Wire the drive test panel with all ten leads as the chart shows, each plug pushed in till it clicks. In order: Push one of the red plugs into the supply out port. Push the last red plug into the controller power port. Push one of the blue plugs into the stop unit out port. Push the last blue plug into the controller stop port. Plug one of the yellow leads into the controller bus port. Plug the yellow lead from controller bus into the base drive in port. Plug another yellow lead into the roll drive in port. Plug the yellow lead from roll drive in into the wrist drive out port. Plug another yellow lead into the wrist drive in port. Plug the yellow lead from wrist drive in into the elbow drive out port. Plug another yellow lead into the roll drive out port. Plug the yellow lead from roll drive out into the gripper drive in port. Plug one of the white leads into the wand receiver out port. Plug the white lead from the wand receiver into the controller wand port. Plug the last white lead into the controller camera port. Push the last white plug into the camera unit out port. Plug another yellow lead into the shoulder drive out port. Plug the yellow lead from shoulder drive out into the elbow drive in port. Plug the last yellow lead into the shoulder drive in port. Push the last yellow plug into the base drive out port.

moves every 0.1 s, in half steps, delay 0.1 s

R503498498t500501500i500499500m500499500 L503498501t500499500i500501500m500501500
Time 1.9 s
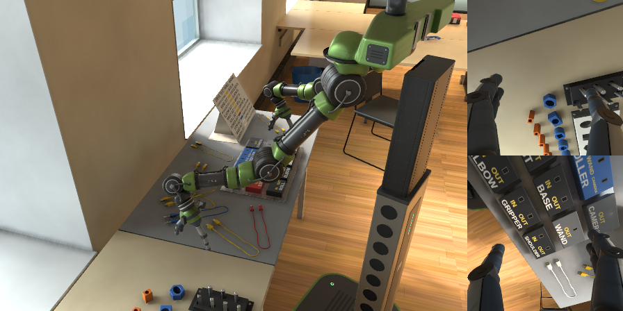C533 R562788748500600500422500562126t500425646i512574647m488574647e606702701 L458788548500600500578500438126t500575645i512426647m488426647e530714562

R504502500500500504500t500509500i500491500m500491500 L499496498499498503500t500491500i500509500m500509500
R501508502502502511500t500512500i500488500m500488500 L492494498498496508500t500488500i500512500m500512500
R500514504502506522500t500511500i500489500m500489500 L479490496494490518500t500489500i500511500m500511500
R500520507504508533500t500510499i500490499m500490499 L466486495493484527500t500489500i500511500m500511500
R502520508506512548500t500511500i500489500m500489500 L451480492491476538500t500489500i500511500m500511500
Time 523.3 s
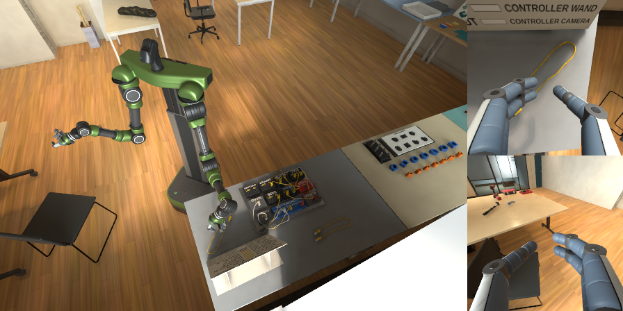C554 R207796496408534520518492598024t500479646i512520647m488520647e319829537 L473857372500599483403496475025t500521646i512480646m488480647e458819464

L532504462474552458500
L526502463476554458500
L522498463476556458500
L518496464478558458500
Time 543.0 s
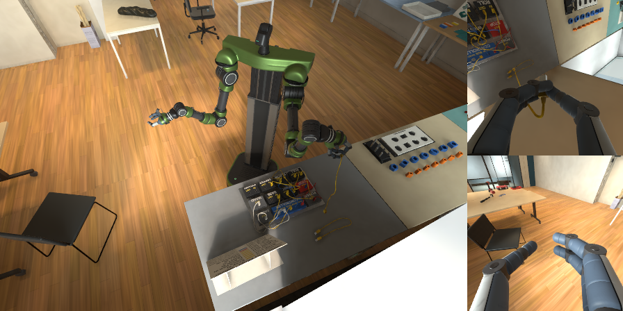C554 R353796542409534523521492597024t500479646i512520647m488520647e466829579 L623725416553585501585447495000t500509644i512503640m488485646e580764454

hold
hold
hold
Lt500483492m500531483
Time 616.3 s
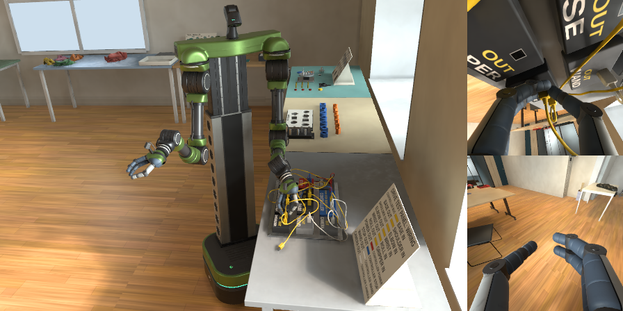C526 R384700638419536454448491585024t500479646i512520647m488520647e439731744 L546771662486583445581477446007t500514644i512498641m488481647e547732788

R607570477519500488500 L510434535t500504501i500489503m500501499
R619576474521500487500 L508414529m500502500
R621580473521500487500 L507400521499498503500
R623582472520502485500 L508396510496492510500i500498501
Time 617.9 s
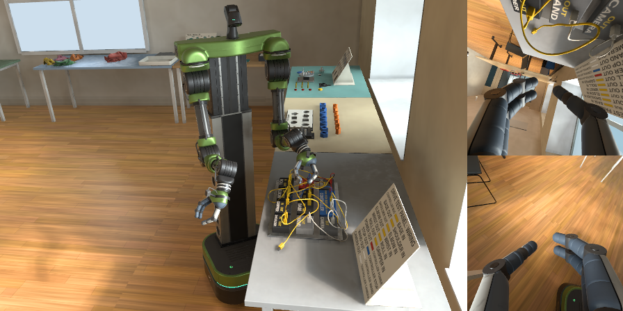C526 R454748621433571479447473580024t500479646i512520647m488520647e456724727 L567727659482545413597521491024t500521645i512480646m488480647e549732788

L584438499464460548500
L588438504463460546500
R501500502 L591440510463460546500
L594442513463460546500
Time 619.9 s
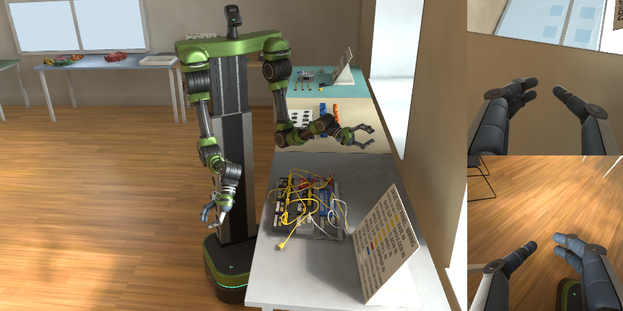C526 R458751620435573481446473580024t500479646i512520647m488520647e457723725 L643690686574475438513596477024t500521645i512480646m488480647e558731787

L576492588453464537500
L572496589453464537500
L564496586454466535500
L544498564467476525500
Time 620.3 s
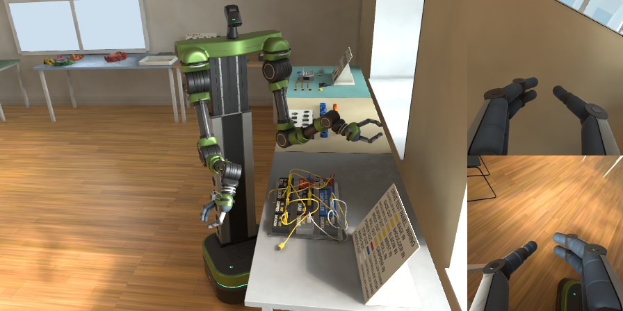C526 R458751620435573481446473580024t500479646i512520647m488520647e457723725 L656689700589479460501589454024t500521645i512480646m488480647e560731787

hold
L509500516492494506500
hold
hold
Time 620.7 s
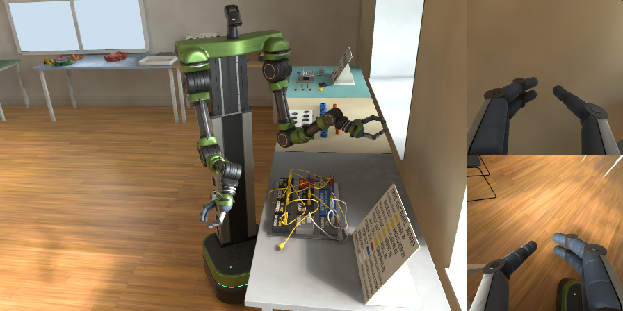C526 R458751620435573481446473580024t500479646i512520647m488520647e457723725 L662689708595484473497581441024t500521645i512480646m488480647e561731787

L498498501
L500498506498498501500
L516500528485490511500
L531502554472480520500
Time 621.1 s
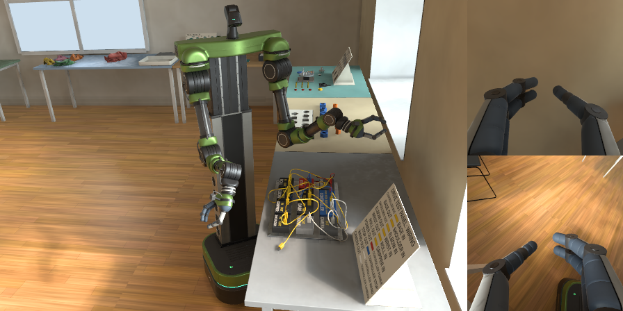C526 R458751620435573481446473580024t500479646i512520647m488520647e457723725 L662689708595484474497580441024t500521645i512480646m488480647e561731787

L544506575458472529500
L546508585452468531500
L545512587450466532500
L541514587449466532500
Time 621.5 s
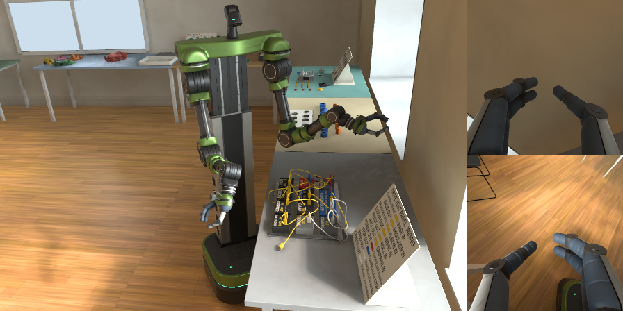C526 R458751620435573481446473580024t500479646i512520647m488520647e457723725 L669690719599495490496565424024t500521645i512480646m488480647e562730788

L537516584449468532500
L532518582448468531500
L529518579448468531500
L525518576447468529500
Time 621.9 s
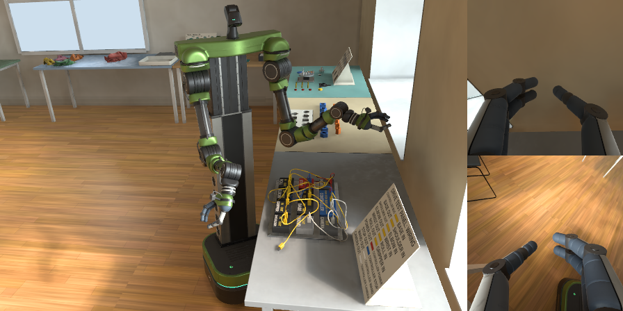C526 R458751620435573481446473580024t500479646i512520647m488520647e457723725 L675693733599512507501541409024t500521645i512480646m488480647e564730789

L520518568451472527500
L514516559457474522500
L510512546466480518500
L505508533477486512500
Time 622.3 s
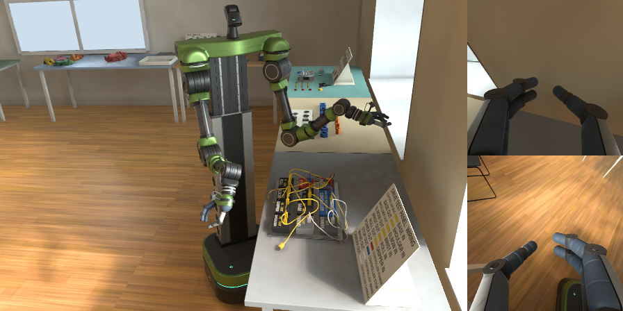C526 R458751620435573481446473580024t500479646i512520647m488520647e457723725 L678697743594529516511518402024t500521645i512480646m488480647e566730790

L503502518486492508500
L500500511
hold
hold
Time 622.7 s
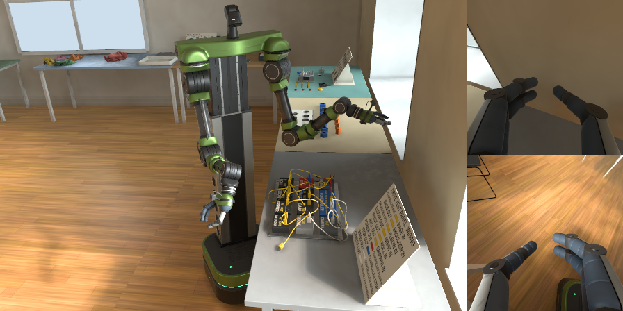C526 R458751620435573481446473580024t500479646i512520647m488520647e457723725 L679698746592535518515510402024t500521645i512480646m488480647e567730790

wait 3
L496498502
hold
hold
B500499503
B500497513
B500493528
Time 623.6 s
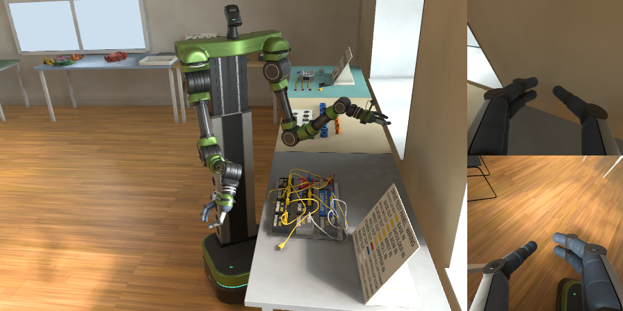C526 R459751620435573480446473580024t500479646i512520647m488520647e458723725 L679698747592535519516510402024t500521645i512480646m488480647e567730790

B499489543
B499486555
B500484564
B500482572
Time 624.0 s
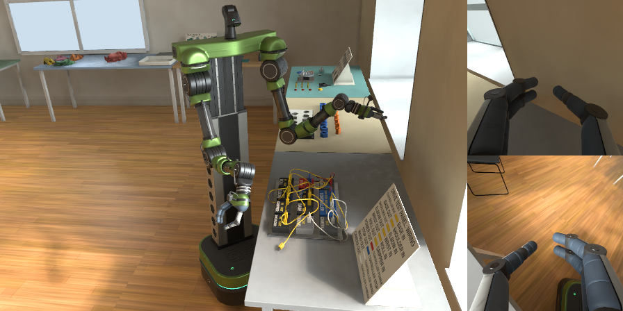C526 R479751616438573472436473572024t500479646i512520647m488520647e462723721 L680698771589535531529510405024t500521645i512480646m488480647e564730798

B500481576
B500480577
B500481575
B499483570
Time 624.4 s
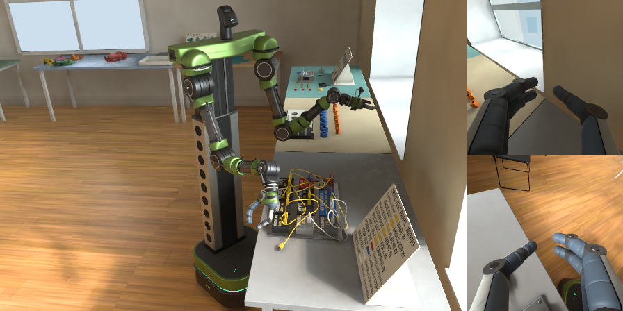C526 R512751615445573459422473556024t500479646i512520647m488520647e473723714 L675698810580535549549510413024t500521645i512480646m488480647e556730811

B499485561
B500487549
B500491536
B500495522
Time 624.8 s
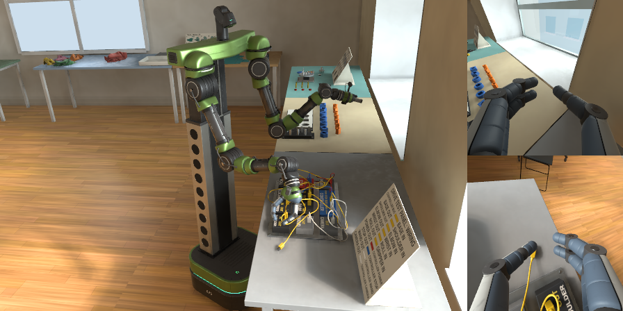C526 R536751619453573451414473543024t500479646i512520647m488520647e483723710 L665698838571535561562510422024t500521645i512480646m488480647e547730820

hold
hold
hold
hold
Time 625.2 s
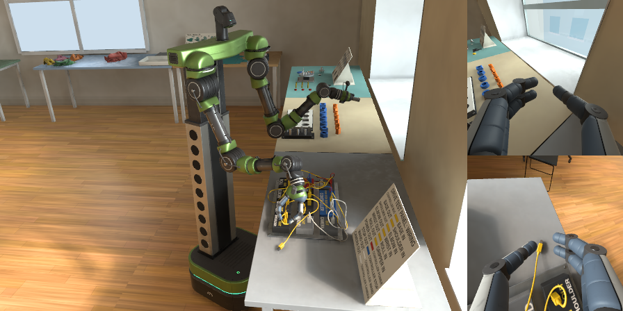C526 R540751620454573450413473540024t500479646i512520647m488520647e485723710 L664698843569535563564510424024t500521645i512480646m488480647e545730822

hold
R496508500
R495520498
R491540495500502500500
R489558494
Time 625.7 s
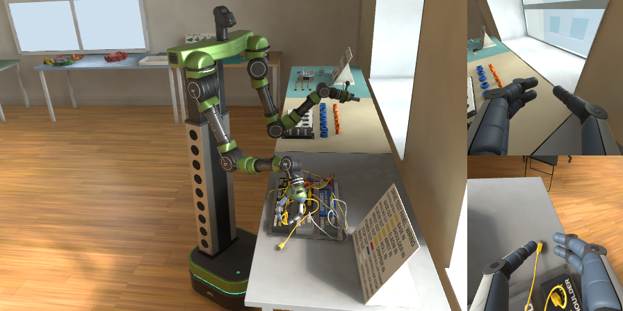C526 R540752620454573450413473540024t500479646i512520647m488520647e485724710 L664698843569535563564510424024t500521645i512480646m488480647e545730822

R489570494
R489572494
R491560495
R493546499
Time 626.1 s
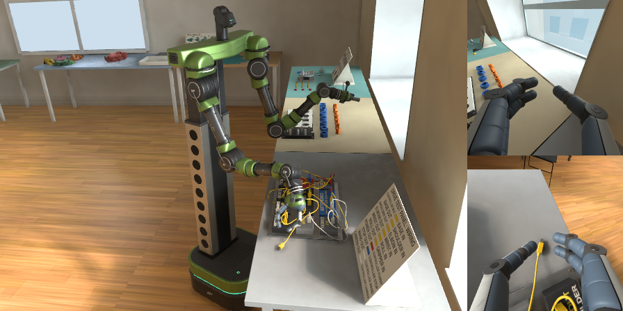C526 R539762619453573450413473541024t500479646i512520647m488520647e484724710 L664698843569535563564510424024t500521645i512480646m488480647e545730822

R496526500
hold
hold
hold
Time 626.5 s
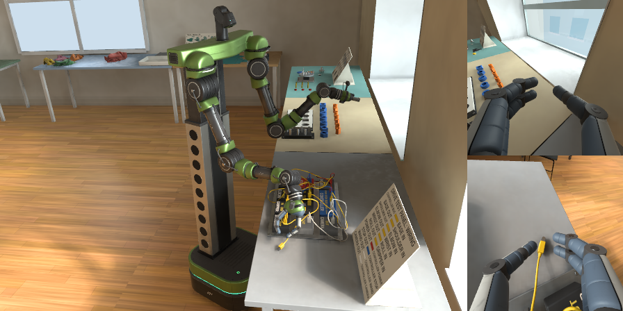C526 R538768619453573450413473541024t500479646i512520647m488520647e483724711 L664698843569535563564510424024t500521645i512480646m488480647e545730822

hold
R498506501497502503500
R498516501493502505500
R496532502489502509500
R496544500486502512500
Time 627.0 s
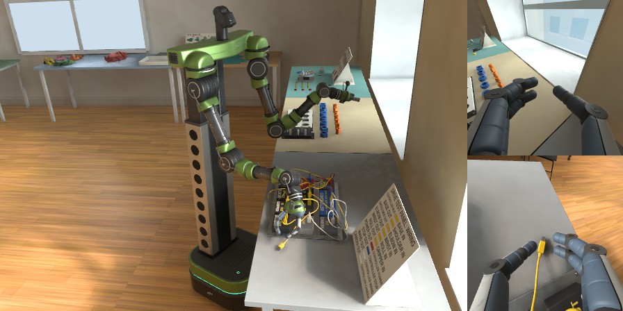C526 R538769619452572450414472542024t500479646i512520647m488520647e483724711 L664698843569535563564510424024t500521645i512480646m488480647e545730822

R494550500486502514500
R496550500489500511500
R496544502492500508500
R498538501t500503500i500497500m500497500
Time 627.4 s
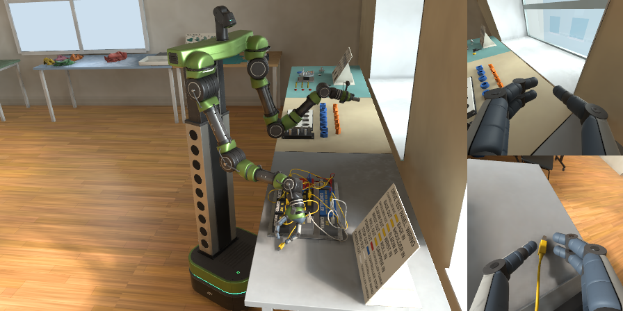C526 R537776619447565445416469545024t500479646i512520647m488520647e485724711 L664698843569535563564510424024t500521645i512480646m488480647e545730822

R498528501498500501500t500504498i500497499m500497499
R498520501t500504500i500497500m500497500
R496512502t500502500
R498508501t500506498i500495499m500495499
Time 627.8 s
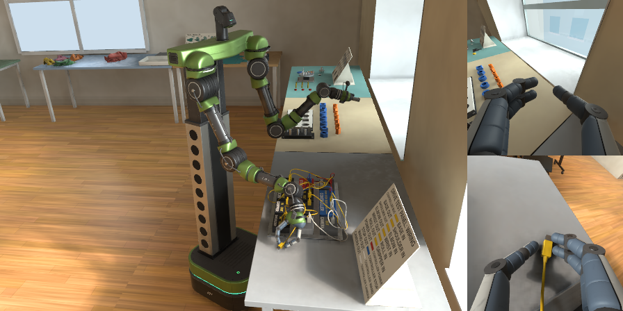C526 R537781619446563444417469546018t500482645i512518646m488518646e486723710 L664698843569535563564510424024t500521645i512480646m488480647e545730822

Rt500512495i500490497m500490497
R498502501t500514494i500489496m500489496
Rm500490497
Rt500508497m500489496
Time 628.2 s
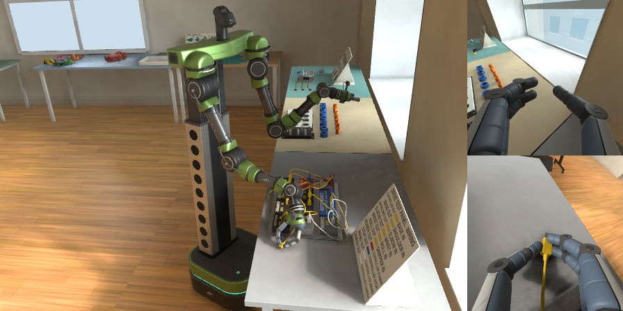C526 R537782619446563444417469546006t500489643i512510644m488515646e486723710 L664698843569535563564510424024t500521645i512480646m488480647e545730822

Rt500507498i500498500m500488496
Ri500498500m500487495
Rm500486495
hold
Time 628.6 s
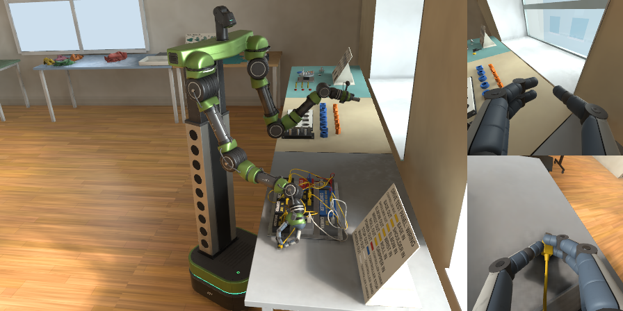C526 R537782619446563444417469546003t500490643i512505643m488516646e486723710 L664698843569535563564510424024t500521645i512480646m488480647e545730822

hold
R498492501t500515493i500493497m500480492
R498482501t500520489i500490495m500476489
R498464501t500520489i500490495m500475488
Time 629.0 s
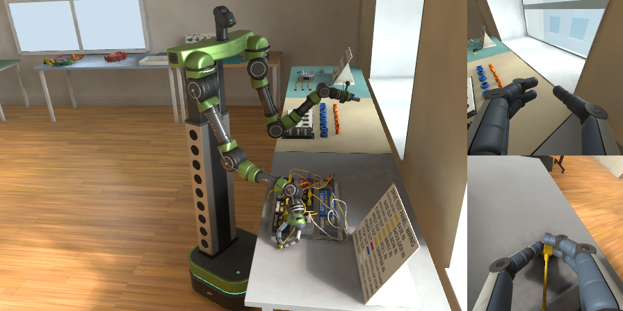C526 R537782619446563444417469546002t500491643i512504642m488516646e486723710 L664698843569535563564510424024t500521645i512480646m488480647e545730822

R498446501t500519490m500474488
R500424506503498497500t500518491
R506408515506494493500
R518398532514488488500m500473487
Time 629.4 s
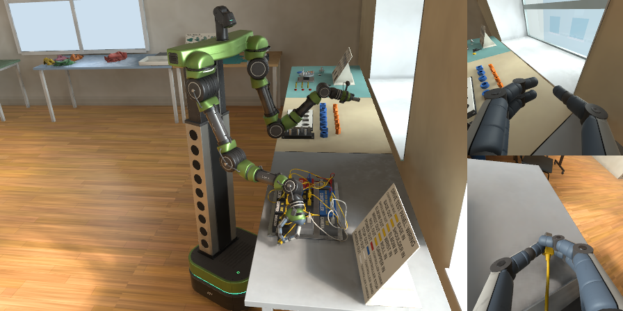C526 R537775619446563444416469545000t500492642i512499640m488516647e485724711 L664698843569535563564510424024t500521645i512480646m488480647e545730822

R532394550523482482500
R544398568531474476500
R554404583540470470500
R559412590546466470500
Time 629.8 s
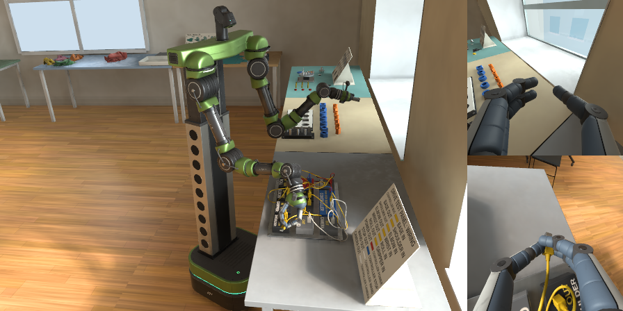C526 R542760625457573447410473535000t500492642i512499640m488516647e482726714 L664698843569535563564510424024t500521645i512480646m488480647e545730822

R560422592550466470500
R560434586555466471500
R555448579558468472500
R550466568560472473500
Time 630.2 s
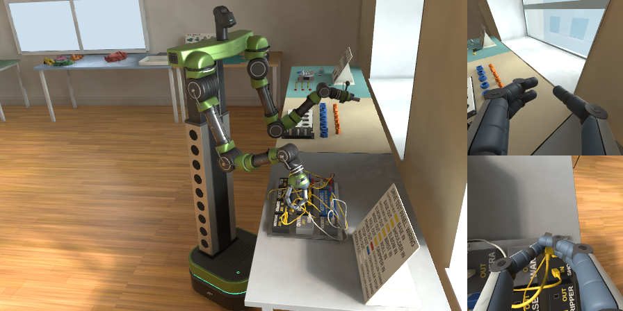C526 R552748640479590462402482512000t500492642i512499640m488516647e483725713 L664698843569535563564510424024t500521645i512480646m488480647e545730822

R543480562563476474500
R540490555565478475500
R537496552566480477500t500517491m500472486
R538500549567480479500
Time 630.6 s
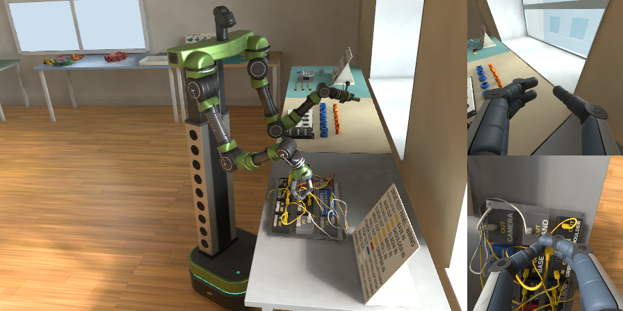C526 R560744651496599491400495494000t500492642i512499640m488516647e486722708 L664698843569535563564510424024t500521645i512480646m488480647e545730822

R539502551568480480500
R539502551569480484500
R539504551567480485500
R535512546562482487500
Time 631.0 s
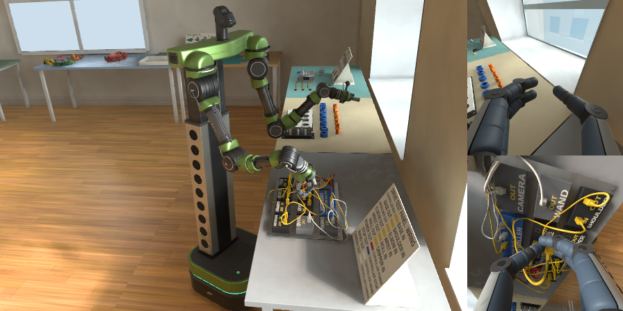C526 R567744660505596526402510484000t500492642i512499640m488516647e488719701 L664698843569535563564510424024t500521645i512480646m488480647e545730822

R533526543556484489500
R525546533544488492500
R517566525533490495500
R509582516t500516492
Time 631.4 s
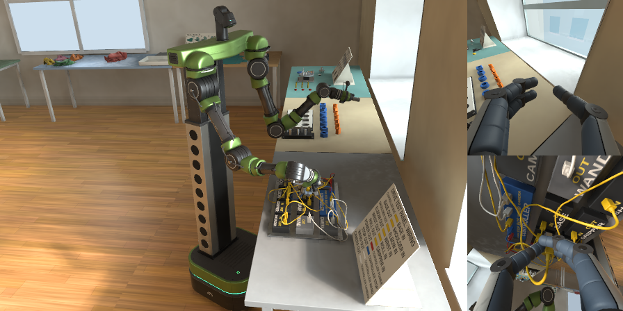C526 R572747667506583555404521479000t500492642i512499640m488516647e493714695 L664698843569535563564510424024t500521645i512480646m488480647e545730822

R503584507
R500574504
R496554502
R498532501
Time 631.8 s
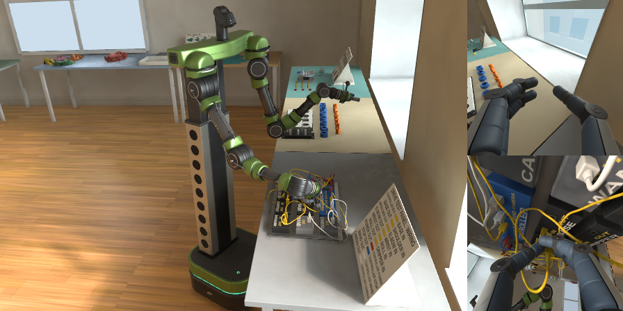C526 R574760669506578562405524479000t500492642i512499640m488516647e494712693 L664698843569535563564510424024t500521645i512480646m488480647e545730822

Rm500471485
Rt500520488m500476489
R498500501
hold
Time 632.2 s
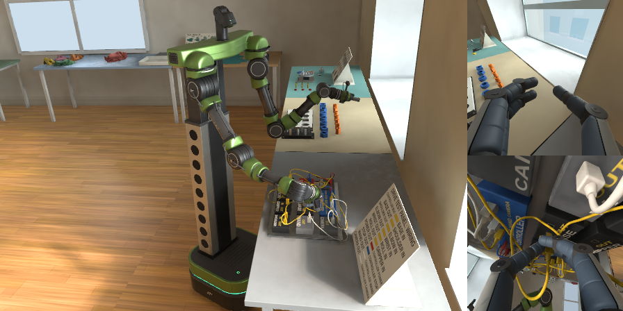C526 R574764669506578562405524479000t500492642i512499640m488516647e495712693 L664698843569535563564510424024t500521645i512480646m488480647e545730822

hold
R499502507500498504500
R501504513498494512500
R504508520498490516500
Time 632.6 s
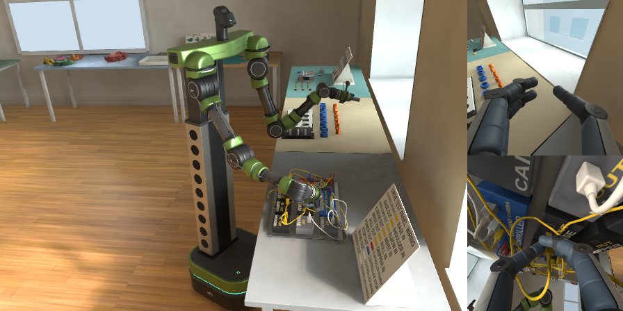C526 R574764669506578562405524479000t500493641i512499640m488517647e495712693 L664698843569535563564510424024t500521645i512480646m488480647e545730822

R505512522497488519500
R502516516497490514500
R500516504
R499512492
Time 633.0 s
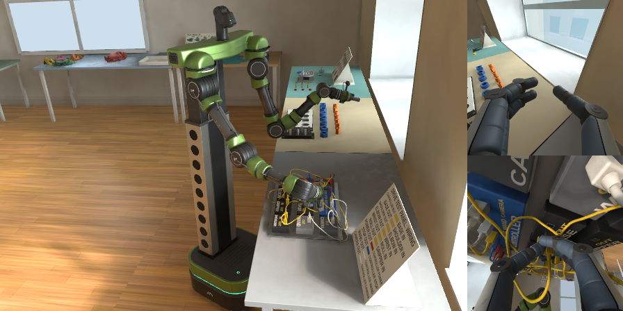C526 R574766672495579561405515473000t500493641i512499640m488517647e499709692 L664698843569535563564510424024t500521645i512480646m488480647e545730822

R499506483
R499500477500500500500
R500500478
hold
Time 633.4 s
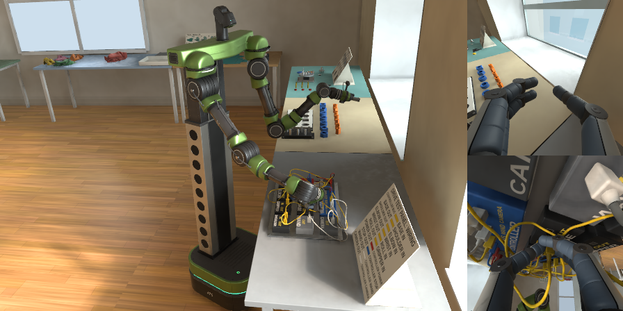C526 R575768670493579561405513472000t500493641i512499640m488517647e501706690 L664698843569535563564510424024t500521645i512480646m488480647e545730822

hold
R498498501
R497498503
R496500506
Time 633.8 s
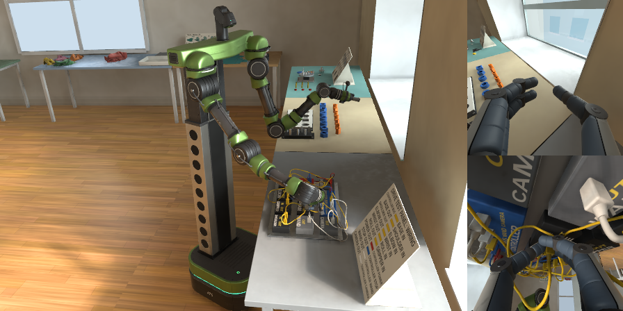C526 R575768668493579561405513472000t500493641i512499640m488517647e502704688 L664698843569535563564510424024t500521645i512480646m488480647e545730822

R495502509
R496504510
R496504510
R497504508
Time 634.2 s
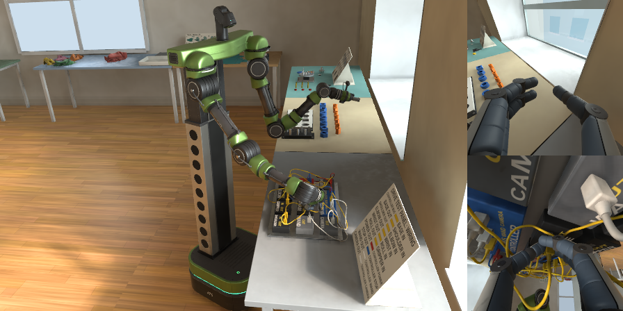C526 R575769669493579561405513472000t500493641i512499640m488517647e501705689 L664698843569535563564510424024t500521645i512480646m488480647e545730822

R497504503
R498504501
R499504498
hold
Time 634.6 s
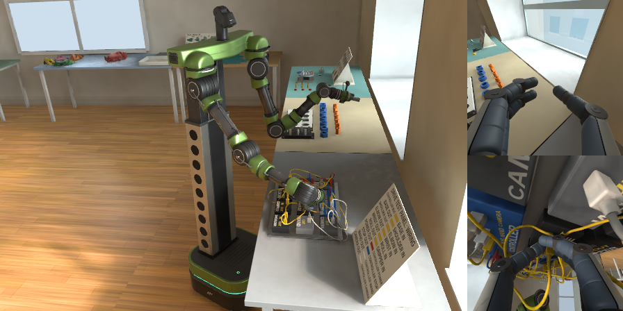C526 R575769670493579561405513472000t500493641i512499640m488517647e501705689 L664698843569535563564510424024t500521645i512480646m488480647e545730822

hold
hold
hold
R499508503
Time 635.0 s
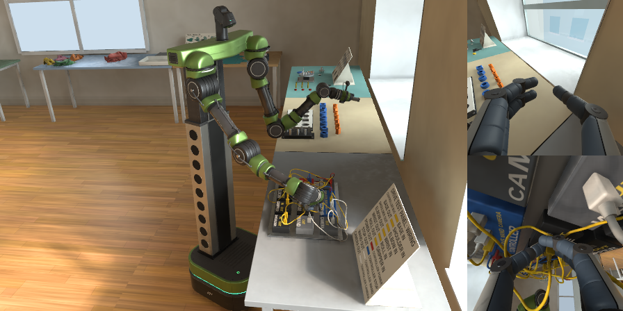C526 R575769669493579561405513472000t500494641i512499640m488517647e502704689 L663698843569535563564510424024t500521645i512480646m488480647e545730822

R499516503500500500500
R499522503
R499524503
R498524505
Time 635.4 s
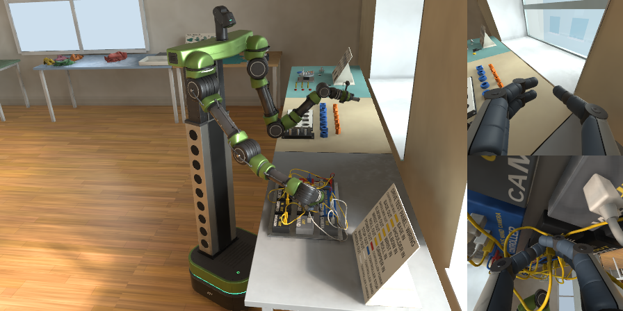C526 R575770669493579561405513472000t500494641i512500640m488517647e503703688 L663698843569535563564510424024t500521645i512480646m488480647e545730822

R498524505
R498518505
hold
hold
